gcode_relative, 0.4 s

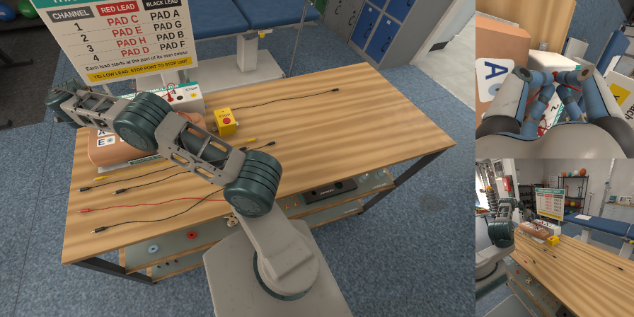R 741 426 944, 64 7 -77, 69 -49 53, 13, tips 0 -15 155, 17 0 156, 0 17 157, -12 0 155. Base. Head -18 56. Camera 7 141 1526, 53 -17 -83, -31 -95 0

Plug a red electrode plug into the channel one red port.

G91 G1 X0.1 Y-4.0 Z-1.4 A0.0 B0.0 C0.0 S8.2
M100 (thumb) 0.0 0.9 0.0
